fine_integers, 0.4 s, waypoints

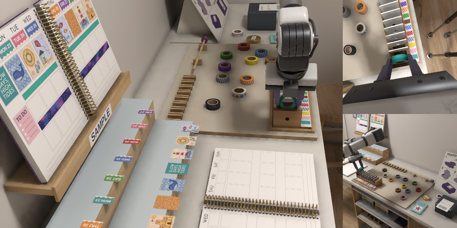R 550 174 93, 7 -44 -90, -99 -17 1, 41. Camera 442 1105 647, 35 -77 -53, -93 -37 -8
55029,17379,9328,21410,-18025,4920,4128

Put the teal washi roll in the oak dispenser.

55070,17567,8963,23237,-19600,1685,3895
